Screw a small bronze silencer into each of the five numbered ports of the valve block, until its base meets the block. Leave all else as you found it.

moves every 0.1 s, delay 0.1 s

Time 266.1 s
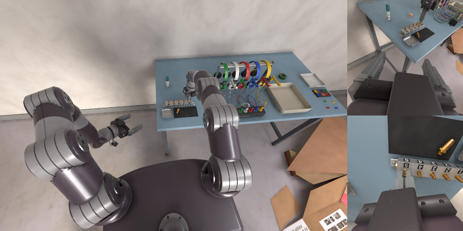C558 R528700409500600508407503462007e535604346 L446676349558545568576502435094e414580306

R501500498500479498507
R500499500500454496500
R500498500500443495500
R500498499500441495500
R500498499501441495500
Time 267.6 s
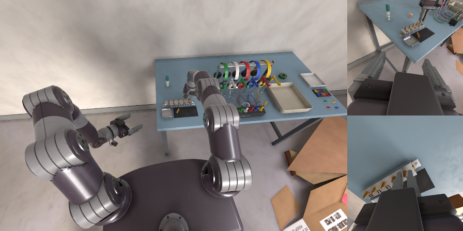C558 R528699409500600508599502484014e535605345 L446675349558545568576502435094e414580306

R500499499500441495500
R501499499500441495500
R501499499500441495500
R500499499501441495500
R500499499501442495500
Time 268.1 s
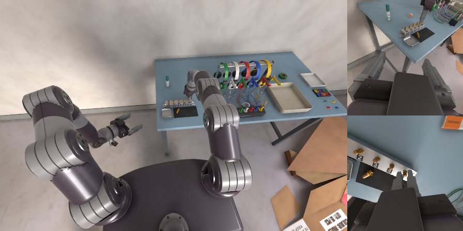C558 R528699409500600507552494585014e535605345 L446675349558545568576502435094e414580306

R500499498500442495500
R500499499500441495500
R500499499500441495500
R501499499501441495500
R501499498501441495500
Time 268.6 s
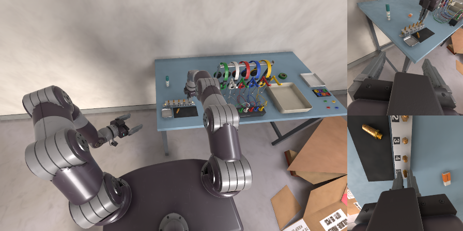C558 R528699409500600507460493591014e535605345 L446675349558545568576502435094e414580306

R501499499501441495500
R500499499500442495500
R500499499500451496500
R500499499500472498500
hold
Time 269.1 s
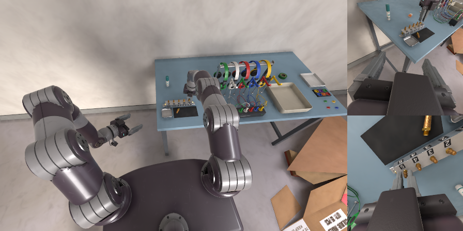C558 R528699409500600507401499513014e535604345 L446675349558545568576502435094e414580306

R500499499501499500500
hold
hold
R501499499500524502486
R501499499500548504500
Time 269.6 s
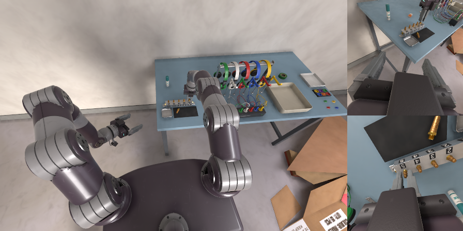C558 R528699409500600508400499508014e535604345 L446675349558545568576502435094e414580306

R501499499499558505500
R501499499500559505500e500506499 Le500500502
R501499499500559505500
R502499499500559505500
R502499498500558505500
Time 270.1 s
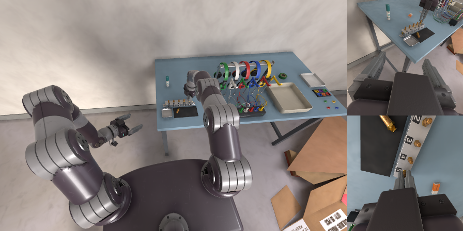C558 R528699409500600508448493585007e535605345 L446675349558545568576502435094e414580306

R502499498500559505500
R502499498500559505500
R502499498500559505500
R502499498500559505500
R502499497500559505500
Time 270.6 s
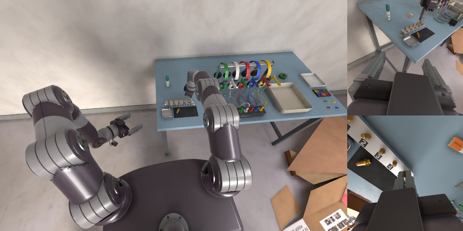C558 R528699409500600508550493586007e535605345 L446675348558545568576502435094e414580306

R502499497499558505500
R502499497499558505500
R501500497499559505500
R501500497500559505500
R501500497500558505500
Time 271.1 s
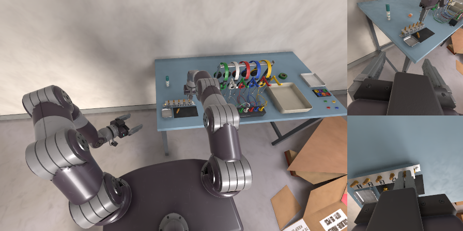C558 R528699409500600508600500497007e535605345 L446675348558545568576502435094e414580306

R501500497499558506500
R501500497499559506500
R500500497500559505500
R500500497500559505500
R500500497500558506500
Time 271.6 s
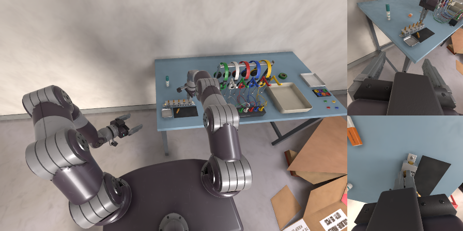C558 R528699409500600508545507411007e535605345 L446675349558545568576502435094e413580306

R500500498500558506500
R500500498500559505500
R500500498500559505500
R500500498500556505500
R500500498500542504500
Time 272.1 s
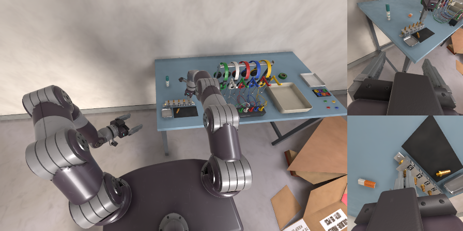C558 R528699409500600507435506424007e535605345 L446675349558545568576502435094e413580306

R500500498500527502500
R500500499500519501500
R500500499500517501500
R500500499500517502500
R501500499500517502500
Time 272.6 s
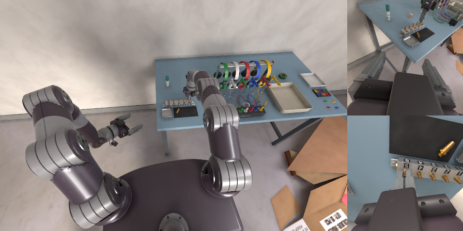C558 R528699409500600508408503461007e535605345 L446675349558545568576502435094e413580307

R501500499500508501510
R501500499500480498507
R500499499501454496500
R500498499501443495500
R500498499500441495500
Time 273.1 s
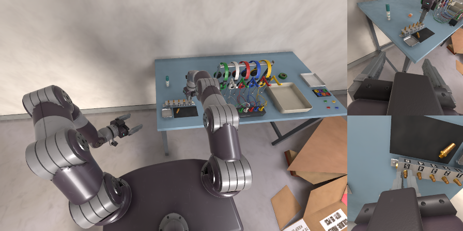C558 R528699409500600508424505435014e534604345 L446675349558545568576502435094e413580306

R500498499500441495500
R501499499500441495500
R501499499500441495500
R500499499500442495500
R500499499500441495500
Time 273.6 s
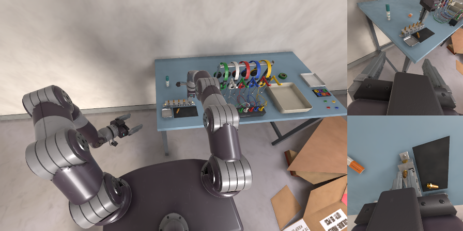C558 R528699409500600508521507402014e534604345 L446675349558545568576502435094e413580306

R500499499500441495500
R501499499500441495500
R501499499500441495500
R501499499500442495500
R500499498500442495500
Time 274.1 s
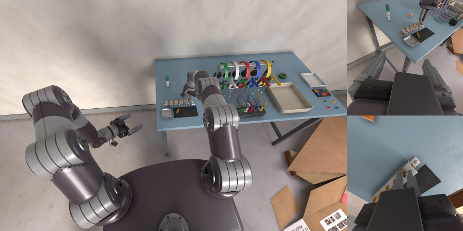C558 R528699409500600508592503462014e535604345 L446675349558545568576502435094e413580306

R500499498500441495500
R500499499500441495500
R500499499500442495500
R500499499500441495500
R500499499500441495500
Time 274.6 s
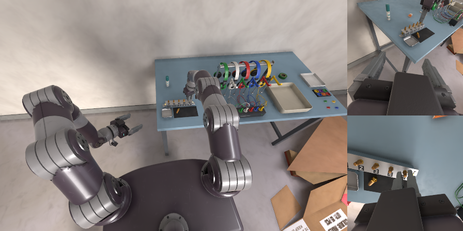C558 R528699409500600508571495570014e535604346 L446675349558545568576502435094e413580306

R501499499500441495500
R501499499501442495500
R500499499501441495500
R500499499500441495500
R500499499500442495500
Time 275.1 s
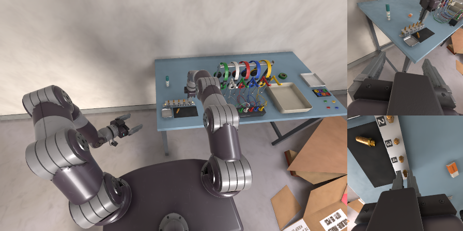C558 R528699409500600508471493596014e535604346 L446675349558545568576502435094e413580306

R500498499501442495500
R500498499501442495500
R501499499500441495500
R501499499500448495500
R500499499501470498500
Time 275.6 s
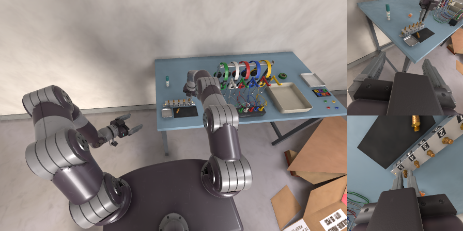C558 R528699409500600507402498522014e535604346 L446675349558545568576502435094e413580306

R500499499
R501499499500499500500
hold
hold
R500499499500524502486
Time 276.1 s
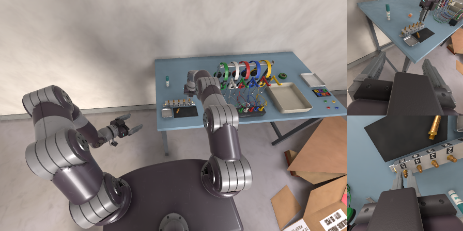C558 R528699409500600508400499505014e535604346 L446675349558545568576502435094e413580306

R500499499500547504500
R501499498500558505500
R501499498500559505500
R501499498500559505500
R501499498500559505500
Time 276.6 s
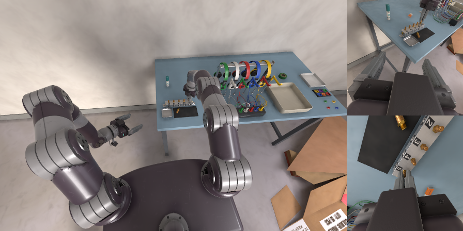C558 R528699409500600508439494579007e535604346 L446675349558545568576502435094e414580306

R501499498500559505500
R501499498500559505500
R501499498500559505500
R502499498500559506500
R502499498500558506500
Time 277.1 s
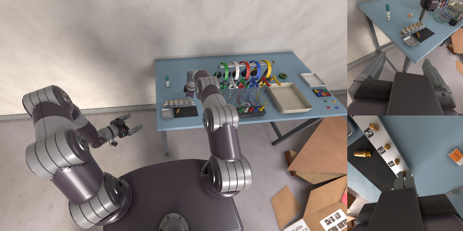C558 R528699409500600508531492595007e534604345 L446675348558545568576502435094e413580306

R502499497500558505500
R501499497499559505500
R501499497499559505500
R501499497499559505500
R501500497499558505500
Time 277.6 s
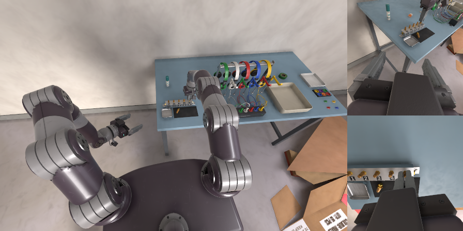C558 R528699409500600508598499518007e535604345 L446675348558545568576502435094e413580306

R501500497500559505500
R501500497500559505500
R501500497500559506500
R501500497500558506500
R500500497500558506500
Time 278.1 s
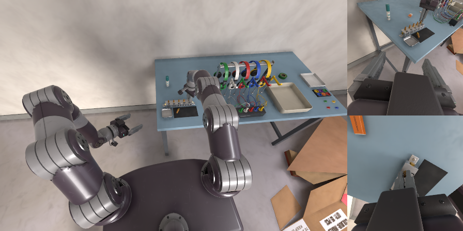C558 R528699409500600508563506423007e534604346 L446675349558545568576502435094e413580306

R500500497500558506500
R500500498500558505500
R500500498500559505500
R500500498500559505500
R500500498500556505500
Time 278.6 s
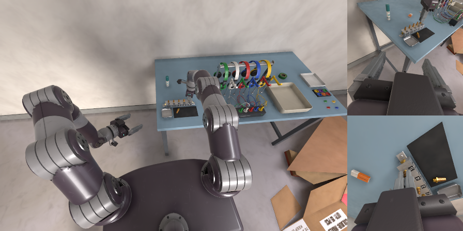C558 R528699409500600508453507412007e534604346 L446675349558545568576502435094e413580306

R501500498500542504500
R501500498500527503500
R501500498500519502500
R501500498500517501500
R501500498500516501500
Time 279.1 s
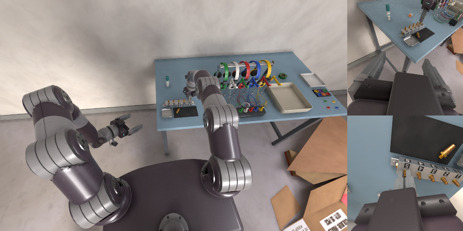C558 R528699409500600508412503453007e535604346 L446675349558545568576502435094e413580306

R501500499500516501500
R501500499500510501510
R501500498500483499507
R500500499500456496500
R500498499500444495500
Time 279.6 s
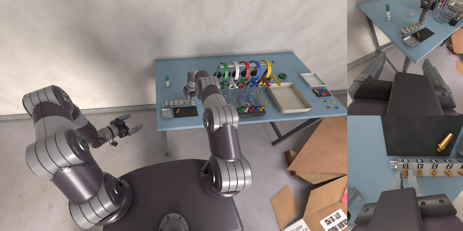C558 R528700409500600508407503463017e535604346 L446675349558545568576502435094e413580306

R500498499500442495500
R500498499500441495500
R500499499500441495500
R501499499500441495500
R501499499500441495500
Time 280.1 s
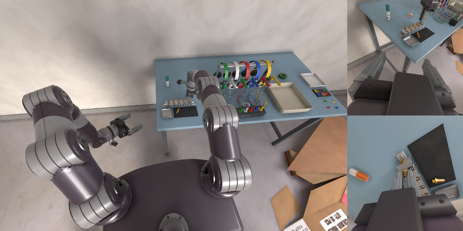C558 R528700409500600508497508400014e534604346 L446675349558545568576502435094e413580306

R500499499500441495500
R500499499500442495500
R500499499500441495500
R501499499500441495500
R501499499500442495500
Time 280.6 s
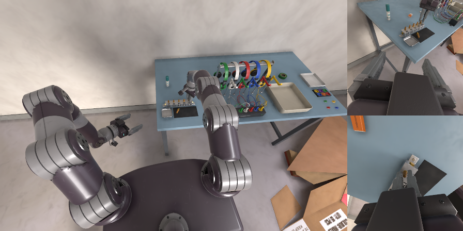C558 R528700409500600508581504441014e534604346 L446675349558545568576502435094e413580306

R500499499500441495500
R500498499500441495500
R500499499500441495500
R501499499500441495500
R500499499500442495500
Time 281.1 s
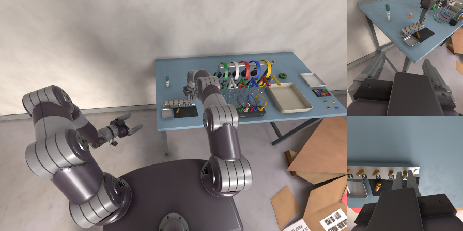C558 R528700409500600508585496552014e535604346 L446675349558545568576502435094e413580306

R500499499500442495500
R500499498500442495500
R501499498500441495500
R501499499500441495500
R500499499501441495500
